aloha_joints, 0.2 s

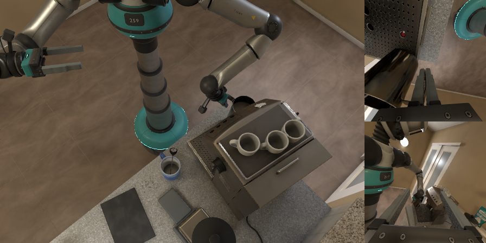R joints 36 45 -6 106 -39 89 -68, 311 -110 532, -27 96 -7, 90 28 33, 80. L joints 32 73 -74 121 -129 88 22, 197 349 108, -20 34 -92, -56 -81 -18, 3. Torso joints 504. Camera 785 230 1165, -42 -5 -90, -8 100 -1
[0.554, 1.276, -1.298, 2.118, -2.255, 1.540, 0.390, 0.04, 0.624, 0.783, -0.111, 1.846, -0.686, 1.551, -1.196, 1.00, 0.504]

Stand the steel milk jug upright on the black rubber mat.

[0.560, 1.275, -1.294, 2.136, -2.260, 1.569, 0.405, 0.00, 0.622, 0.785, -0.108, 1.847, -0.685, 1.552, -1.197, 1.00, 0.505]
